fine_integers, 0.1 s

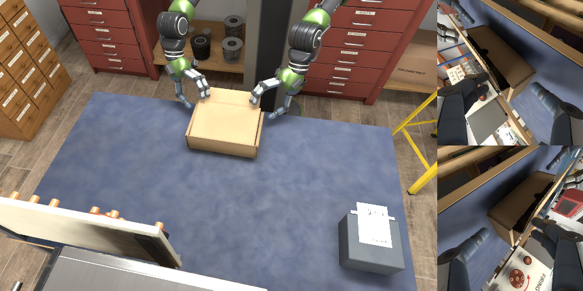R 476 -171 71, 55 64 -54, -4 66 75, 70, tips 0 -44 146, 12 44 147, -12 43 147. L 462 48 72, 63 -56 -53, -5 66 -75, 70, tips 0 44 146, 12 -43 147, -12 -43 146. Base. Camera 1080 101 764, -53 -18 -83, -27 96 -4
47574,-17140,7095,2711,23451,10719,7042,0,-4435,14560,1152,4374,14705,-1152,4258,14699,46160,4752,7155,-4221,22889,-10130,6996,0,4397,14570,1151,-4295,14679,-1152,-4323,14635,0,0,0

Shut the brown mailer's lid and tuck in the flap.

48745,-18111,9868,3107,22952,11553,6862,0,-4407,14559,1151,3984,14720,-1152,4249,14707,47181,5842,9931,-4648,22322,-10970,6907,0,4446,14545,1152,-4090,14679,-1152,-4366,14636,-1,-10,3
